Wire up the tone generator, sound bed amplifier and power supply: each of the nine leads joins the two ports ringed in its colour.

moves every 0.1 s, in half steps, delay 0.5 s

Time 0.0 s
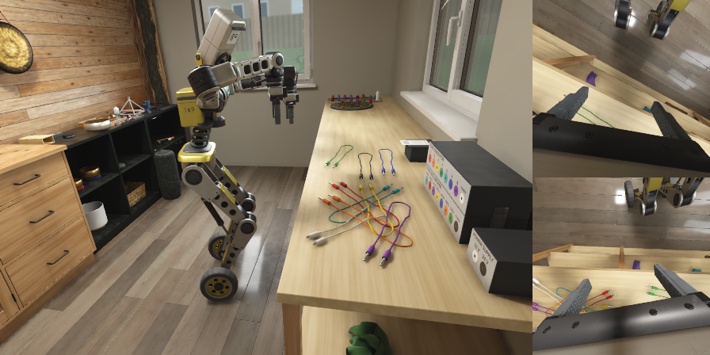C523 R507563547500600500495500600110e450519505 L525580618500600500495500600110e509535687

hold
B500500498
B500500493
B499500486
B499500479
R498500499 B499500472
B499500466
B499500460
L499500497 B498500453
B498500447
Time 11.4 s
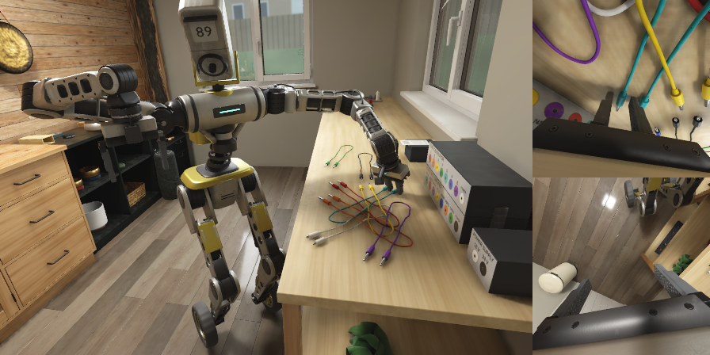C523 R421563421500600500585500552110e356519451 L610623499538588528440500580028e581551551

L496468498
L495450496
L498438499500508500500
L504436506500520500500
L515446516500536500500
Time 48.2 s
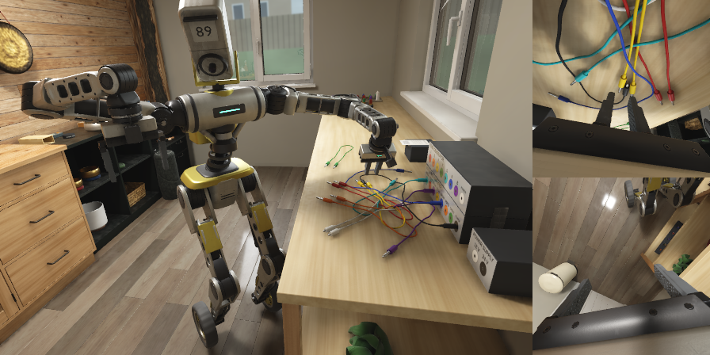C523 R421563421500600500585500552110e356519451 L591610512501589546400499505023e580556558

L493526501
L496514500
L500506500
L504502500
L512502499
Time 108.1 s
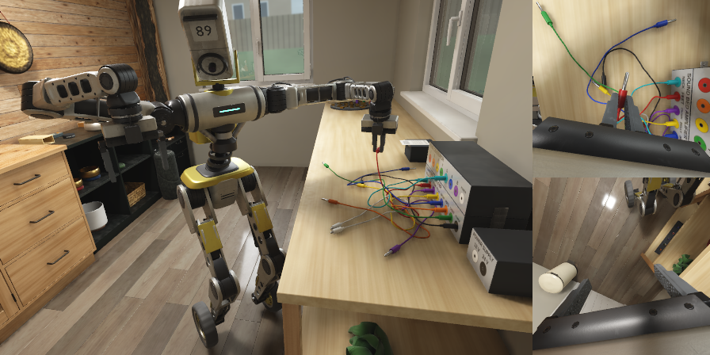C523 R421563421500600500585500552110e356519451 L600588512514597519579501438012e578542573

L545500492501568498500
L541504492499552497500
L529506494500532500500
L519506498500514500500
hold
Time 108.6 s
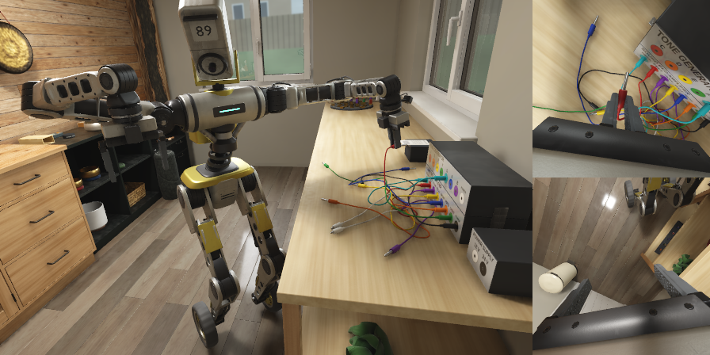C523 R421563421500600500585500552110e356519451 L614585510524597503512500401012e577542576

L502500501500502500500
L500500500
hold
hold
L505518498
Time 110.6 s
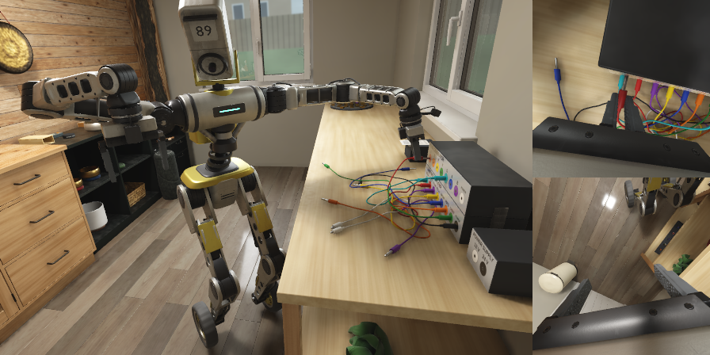C523 R421563421500600500585500552110e356519451 L630597507525597495479500402012e578543571

L535500492
L528500493
hold
L505500498
L498500499
L497500501
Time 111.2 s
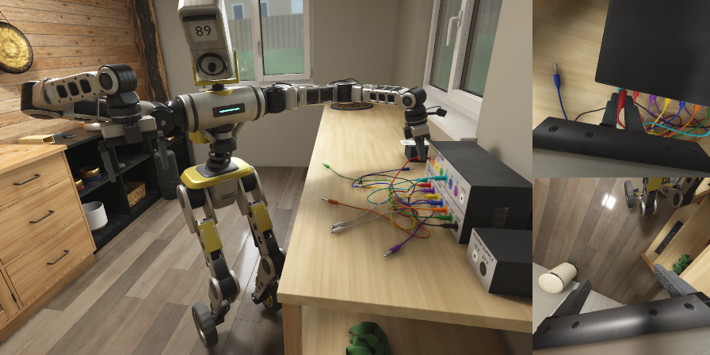C523 R420563421500600500585500552110e356519451 L635596506523597496479501402012e580543566

hold
hold
L498500499500500500516
hold
hold
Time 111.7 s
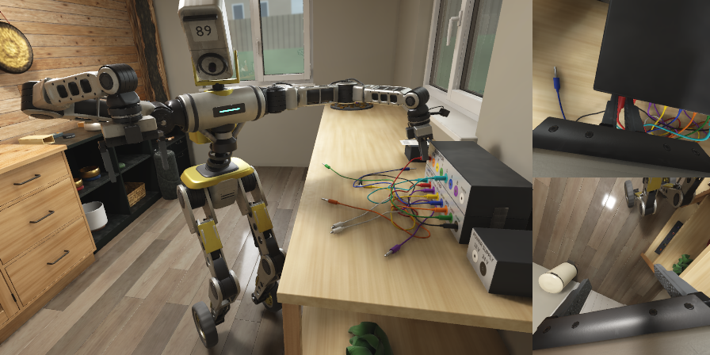C523 R421563421500600500585500552110e356519451 L636597506524597495479501402012e580543567

hold
L497494501
L490486502498498499500
L479474508497496501500
L466464515500490504500
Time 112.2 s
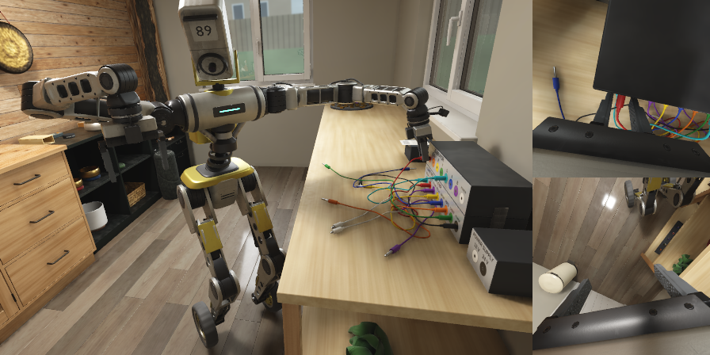C523 R421563421500600500585500552110e356519451 L635597506524597495479501402028e580543567

L449462529502478510500
L434470547501460516500
L421484562499442522500
L410496575497430525500
L405508582495422524500
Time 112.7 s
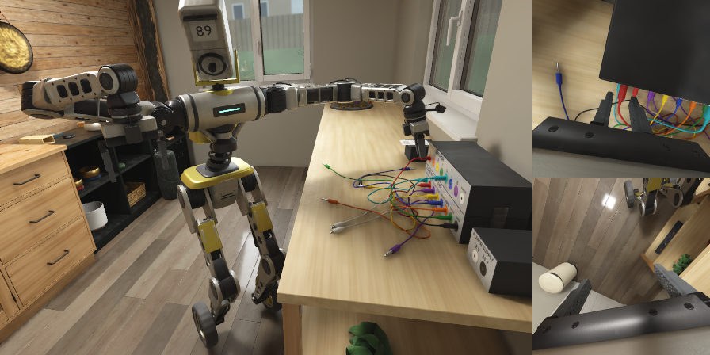C523 R421563421500600500585500552110e356519451 L632593507524597495481499402028e579543569

L405514582493418519500
L404518584494416513500e439510593
Re500504500 L406522584497414505500e427514592
L408530585504414502500e420512582
L408536585507416499500e416504573
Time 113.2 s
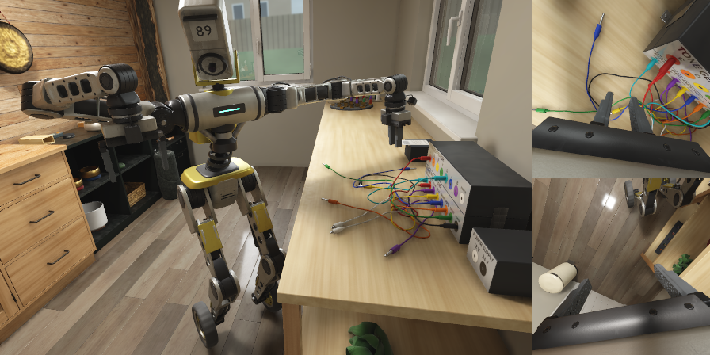C523 R421563421500600500585500552110e356519451 L612587522508600501529499404028e575542582

Re501500498 L409544588515418496500e415500564
L409550588521418497500e423498548
L417552581524426500500
L430550567522438501500
L447542548516454503500
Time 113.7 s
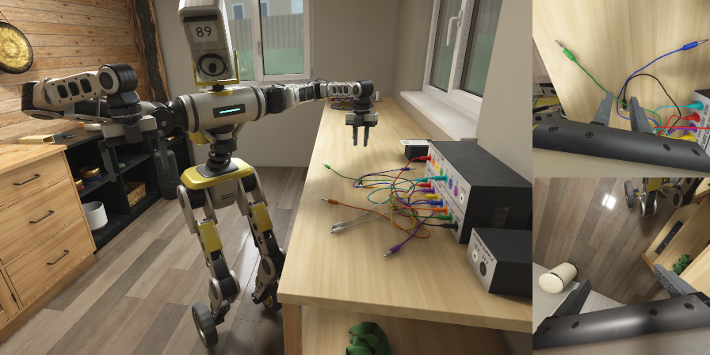C523 R421563421500600500585500552110e356520451 L585594548502600503592499460028e552545611

L467530529510472502500
L485518513505488503500e497504501
L496508505502496501500
hold
hold
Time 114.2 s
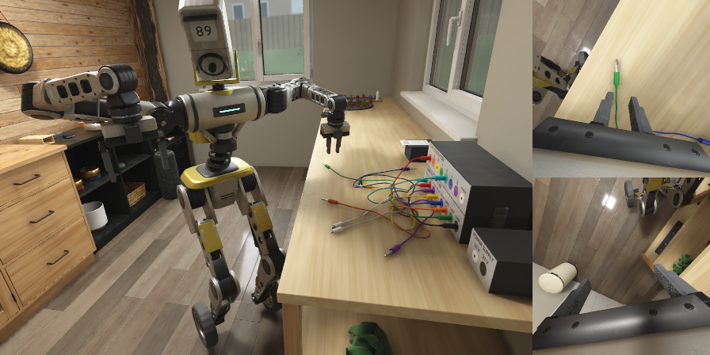C523 R421563421500600500585500552110e356520451 L564607567496598522598499521028e537542620

L502514501499498502500
L500530504499496502500
L501542507499494502500
L501546507500494500500
L500540504500496500500
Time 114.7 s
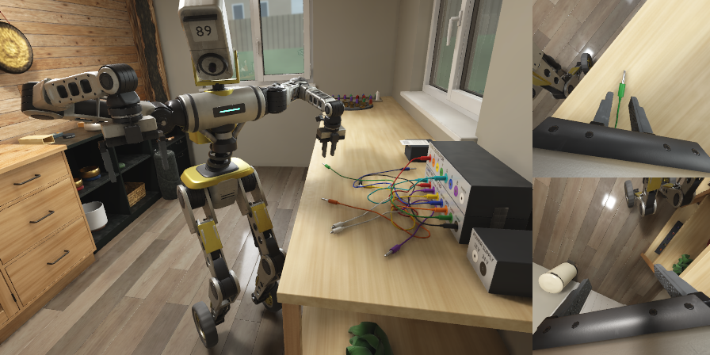C523 R421563421500600500585500552110e356520451 L562610569494597524596499527028e536543620

L499532502500498500500e510510498
L500522500
L500514500
L500508500
hold
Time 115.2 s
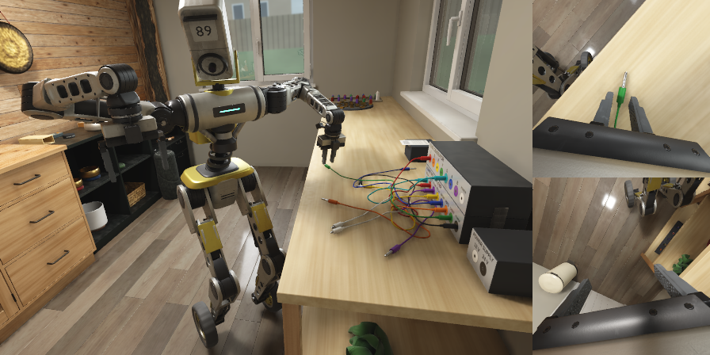C523 R421563421500600500585500552110e356520451 L563620570492597523595500531028e538542619

hold
hold
L500500500500500500472
hold
hold
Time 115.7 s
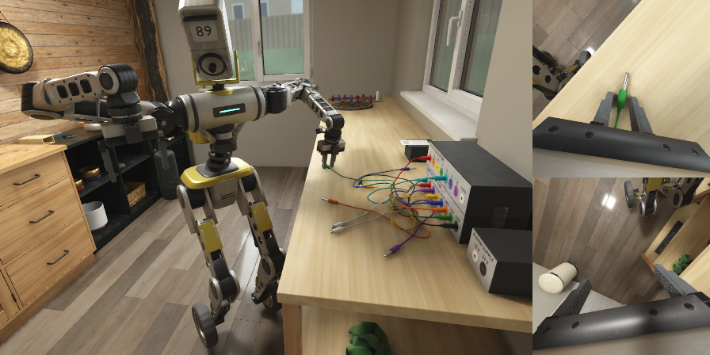C523 R421563421500600500585500552110e356520451 L563624571492597523595500532028e539543619

hold
L500494500
L501484498
L503466493
L506448487498504499500
L515436472494514499500e503504499
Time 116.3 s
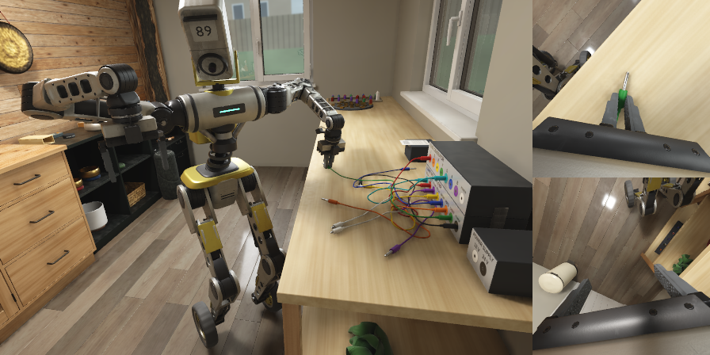C523 R421563421500600500585500552110e356520451 L563624571492597523595500532012e539543619

L527434451490530498500e523512489
L539438425486546498500e549510474
L550442402480560500500e569512459
L557448390478570501500e580508446
L559452386479574502500e582504437
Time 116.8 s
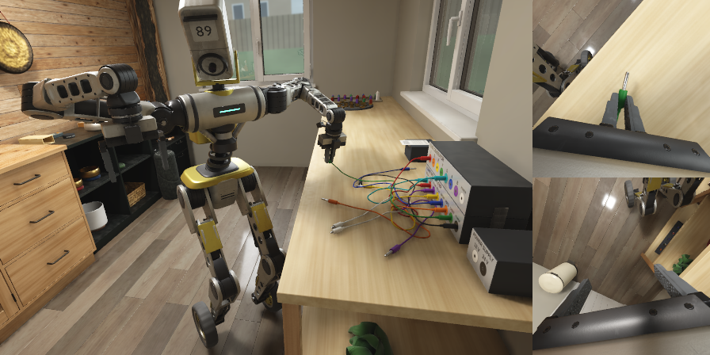C523 R421563421500600500585500552110e356520451 L564613567494598521596501527012e538543619

L557458385483576503500
L558462384489576504500
L560468384495576502500
L560470384499578497500
L562474385503580493500
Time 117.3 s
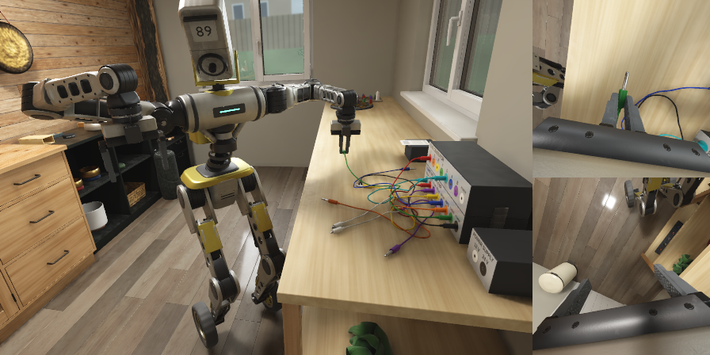C523 R421563421500600500585500552110e356520451 L578598541500600505596501471012e556545607

L563480386506580487500e544482381
L566484385504578482500e530480386
L571486385503578475500e519480392
L567492397501570474500
L559498415499556478500
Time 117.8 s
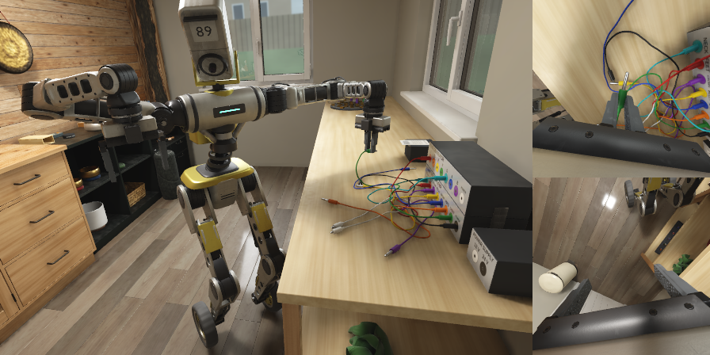C523 R421563421500600500585500552110e356520451 L592589512500600501558501418012e573543585

L547504440499538484500
L533506467498522490500
L518506489
L509504500499502497500
hold
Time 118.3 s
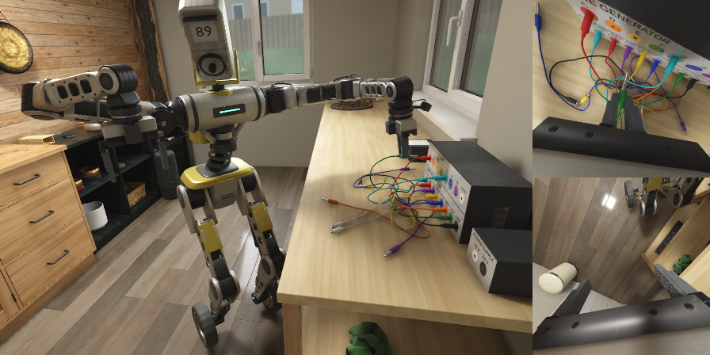C523 R421563421500600500585500552110e356520451 L609586482518598499492500400012e581538555

hold
L500500500
L503510499
L510528498
L514542498
